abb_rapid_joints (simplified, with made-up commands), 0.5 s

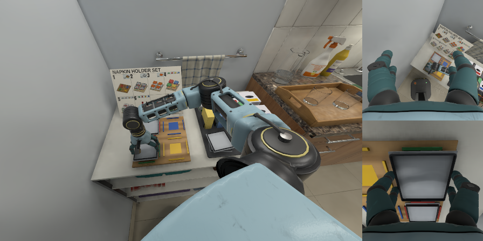R joints 79 36 -97 100 79 -78 10, 452 -116 52, -1 0 -100, 57 82 0, 106, tips 19 -60 131, 19 62 131, -19 62 131, -19 -60 132. L joints 164 -6 -122 31 -41 101 -56, 445 30 709, 64 -7 -77, -4 -100 6, 112, tips 19 66 131, 19 -66 131, -19 -66 131, -19 66 131. Torso joints 704. Base. Head -41 49. Camera 112 -53 601, 49 -44 -75, -66 -75 0
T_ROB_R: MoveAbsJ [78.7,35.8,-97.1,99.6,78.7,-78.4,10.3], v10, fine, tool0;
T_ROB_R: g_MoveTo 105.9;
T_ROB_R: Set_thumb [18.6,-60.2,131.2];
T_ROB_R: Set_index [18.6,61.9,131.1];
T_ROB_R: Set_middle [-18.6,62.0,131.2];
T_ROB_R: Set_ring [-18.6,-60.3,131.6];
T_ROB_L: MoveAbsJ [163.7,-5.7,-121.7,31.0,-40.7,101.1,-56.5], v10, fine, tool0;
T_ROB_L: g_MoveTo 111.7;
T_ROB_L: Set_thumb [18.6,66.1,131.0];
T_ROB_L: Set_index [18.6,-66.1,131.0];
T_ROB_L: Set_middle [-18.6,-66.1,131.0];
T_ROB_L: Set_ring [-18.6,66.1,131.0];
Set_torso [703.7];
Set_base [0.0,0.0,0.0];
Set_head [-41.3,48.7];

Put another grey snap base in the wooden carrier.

T_ROB_R: MoveAbsJ [78.4,35.9,-97.5,99.6,78.1,-77.6,10.3], v10, fine, tool0;
T_ROB_R: g_MoveTo 91.0;
T_ROB_R: Set_thumb [18.6,-47.8,133.8];
T_ROB_R: Set_index [18.6,41.7,135.0];
T_ROB_R: Set_middle [-18.6,42.7,135.1];
T_ROB_R: Set_ring [-18.6,-42.1,134.6];
T_ROB_L: MoveAbsJ [163.7,-5.6,-121.7,31.2,-40.7,101.0,-56.4], v10, fine, tool0;
Set_base [0.2,0.1,0.0];
